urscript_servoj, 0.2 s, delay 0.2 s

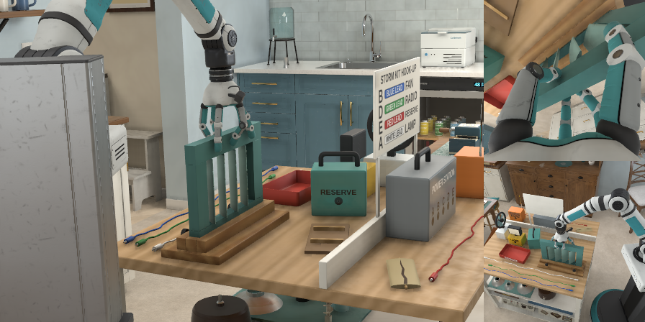R joints 26 36 94 -1 50 -93, 574 -257 253, -1 -2 -100, 38 92 -2, 28, tips 0 -21 146, 89 -29 145, 9 21 145, -10 21 146, -89 -29 145. Torso joints 868. Base. Camera -1334 -474 620, 97 9 -21, 8 -100 -4
servoj([0.4576, 0.6270, 1.6478, -0.0208, 0.8641, -1.6220])
rq_move(209)
set_thumb([0.000, -0.021, 0.146])
set_index([0.089, -0.029, 0.145])
set_middle([0.009, 0.021, 0.145])
set_ring([-0.010, 0.021, 0.146])
set_little([-0.089, -0.029, 0.145])
set_torso([0.868])
set_base([0.000, 0.000, 0.0000])

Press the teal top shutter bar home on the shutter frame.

servoj([0.4624, 0.5817, 1.6394, -0.0186, 0.9189, -1.6290])
rq_move(172)
set_thumb([0.000, -0.035, 0.146])
set_index([0.104, -0.034, 0.137])
set_middle([0.020, 0.029, 0.146])
set_ring([-0.020, 0.030, 0.146])
set_little([-0.102, -0.033, 0.137])
set_base([0.000, 0.000, -0.0001])
